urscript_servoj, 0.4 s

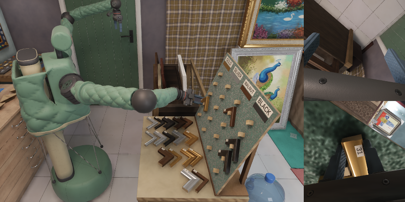R joints -58 117 40 113 14 -67 155, 853 -528 910, 84 -46 -30, 52 51 68, 30. L joints 150 60 -120 108 123 -104 45, 610 377 1240, 0 0 -100, 0 100 0, 110. Torso joints 512. Base. Camera -27 -1444 1689, 40 75 -54, 88 -47 -1
servoj([-1.0069, 2.0428, 0.6934, 1.9754, 0.2463, -1.1648, 2.7119]) # right
rq_move(186) # right
servoj([2.6189, 1.0414, -2.0983, 1.8876, 2.1548, -1.8095, 0.7809]) # left
rq_move(0) # left
set_torso([0.512])
set_base([0.000, 0.000, 0.0000])

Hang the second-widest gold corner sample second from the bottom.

servoj([-1.0181, 2.0460, 0.6928, 1.9660, 0.2374, -1.1586, 2.7209]) # right
rq_move(255) # right
set_base([0.000, 0.000, 0.0002])
